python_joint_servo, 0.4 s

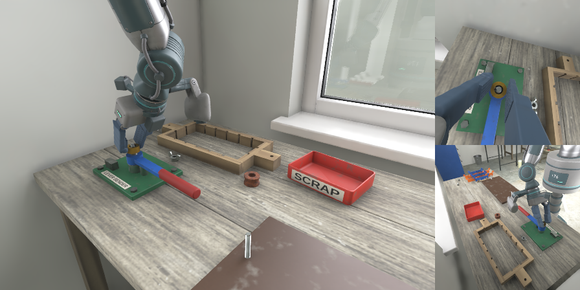R joints 1 57 91 69 37 54, 687 129 82, 25 55 -80, 91 -41 0, 28. Torso joints 244. Camera 226 -277 333, 84 36 -42, 38 -92 -3
arm.servo_j([0.014, 0.991, 1.596, 1.208, 0.637, 0.939])
arm.gripper.move(0.028)
torso.move(0.244)

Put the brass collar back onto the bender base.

arm.servo_j([0.014, 1.007, 1.585, 1.211, 0.637, 0.935])
arm.gripper.move(0.000)
